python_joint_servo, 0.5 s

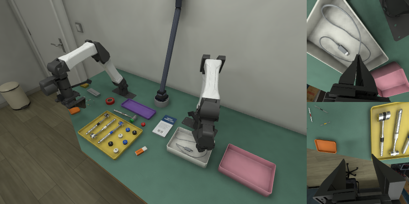R joints 1 24 74 81 90 -2, 398 -298 127, 2 -1 -100, -6 100 -1, 75. L joints -22 -16 134 61 92 20, 206 348 51, 0 3 -100, -67 74 2, 4. Camera 728 481 713, -62 -47 -63, -58 81 -3
right.servo_j([0.015, 0.412, 1.299, 1.410, 1.578, -0.042])
right.gripper.move(0.075)
left.servo_j([-0.384, -0.282, 2.344, 1.065, 1.601, 0.351])
left.gripper.move(0.004)

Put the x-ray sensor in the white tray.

left.servo_j([-0.362, -0.179, 2.407, 0.921, 1.601, 0.286])
left.gripper.move(0.000)
